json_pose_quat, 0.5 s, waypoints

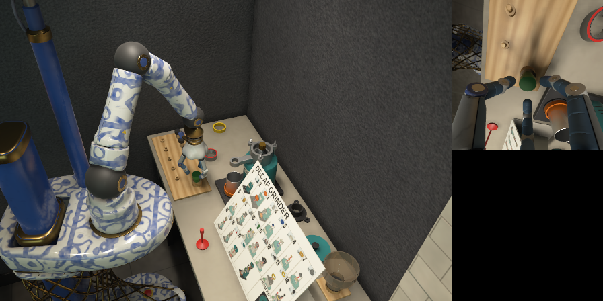R 308 275 885, 1 -1 -100, 100 7 1, 48, tips 0 -32 147, 27 16 147, -28 16 147. Base. Camera 330 -799 1957, 6 74 -67, 100 -6 2
{"arm": {"position": [0.308, 0.275, 0.885], "rotation": [0.007, 0.684, 0.730, 0.000], "gripper": 0.048, "thumb": [0.000, -0.032, 0.147], "index": [0.027, 0.016, 0.147], "middle": [-0.028, 0.016, 0.147]}, "base": [0.000, 0.000, 0.000]}

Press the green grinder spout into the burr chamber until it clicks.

{"arm": {"position": [0.309, 0.275, 0.865], "rotation": [0.007, 0.683, 0.730, 0.000], "index": [0.028, 0.016, 0.147]}}
